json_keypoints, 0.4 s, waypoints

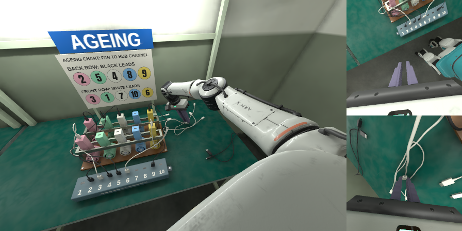R 560 -402 31, -25 -37 -89, 84 37 -39, 15. L 329 292 340, 0 0 -100, -56 -83 0, 14. Base. Head -31 42. Camera 141 -43 566, 63 -39 -67, -52 -85 0
{"right": {"points": [590.5, -356.8, 138.1, 545.3, -408.1, 37.9, 574.9, -395.0, 24.0]}, "left": {"points": [329.2, 291.8, 460.2, 319.8, 277.3, 340.2, 339.0, 305.9, 340.2]}, "base": [0.0, 0.0, 0.000], "head": [-0.546, 0.735]}

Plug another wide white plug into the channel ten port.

{"right": {"points": [525.7, -326.3, 260.0, 521.9, -353.9, 142.8, 535.8, -339.6, 140.7]}, "left": {"points": [329.2, 291.7, 460.2, 319.9, 277.3, 340.2, 339.0, 305.9, 340.2]}, "base": [-0.2, 0.0, 0.000], "head": [-0.547, 0.735]}
